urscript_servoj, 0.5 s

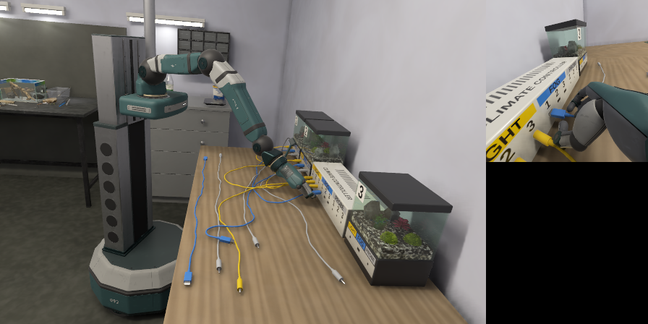R joints 20 73 68 -17 64, 808 -234 27, 67 33 -66, 41 -91 -4, 13, tips 17 27 107, 17 66 107, 7 44 69. Torso joints 659. Base. Camera 833 -1241 491, -25 90 -35, 95 29 8
servoj([0.3508, 1.2659, 1.1874, -0.2970, 1.1095])
rq_move(220)
set_thumb([0.017, 0.027, 0.107])
set_index([0.017, 0.066, 0.107])
set_middle([0.007, 0.044, 0.069])
set_torso([0.659])
set_base([0.000, 0.000, 0.0000])

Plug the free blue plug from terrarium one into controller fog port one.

servoj([0.3499, 1.2633, 1.1956, -0.3018, 1.1096])
rq_move(239)
set_thumb([0.018, 0.031, 0.106])
set_index([0.018, 0.060, 0.108])
set_middle([0.006, 0.044, 0.075])
set_base([0.000, 0.000, 0.0001])
